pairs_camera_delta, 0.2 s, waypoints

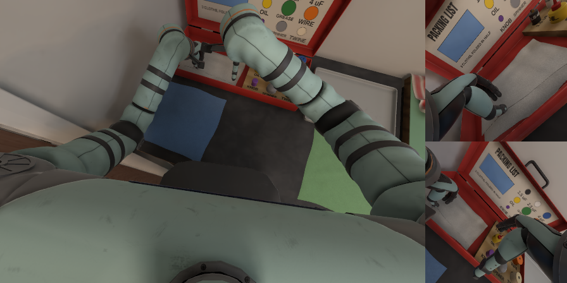R 82 -236 500, 2 30 95, 36 -89 27, 81, tips 13 -11 103, 18 89 104, 4 89 106. L -54 -304 634, 3 26 97, -35 91 -23, 18, tips 13 -25 104, 17 -55 105, 3 -57 105. Base. Head 8 66. Camera 548, -2 -30 -95

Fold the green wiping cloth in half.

R: position x=+0 y=+0 z=+0 thumb thumb_x=+0 thumb_y=+1 thumb_z=+0 index index_x=+0 index_y=+0 index_z=+0 middle middle_x=+0 middle_y=+0 middle_z=+0 | L: position x=+0 y=-7 z=-18 rotation rx=-0.6 ry=-0.5 rz=+0.2 grip=+16 thumb thumb_x=-1 thumb_y=+9 thumb_z=+1 index index_x=+0 index_y=-8 index_z=+1 middle middle_x=+0 middle_y=-6 middle_z=+0 | base forward=+0 left=+0 turn_left=+0.0
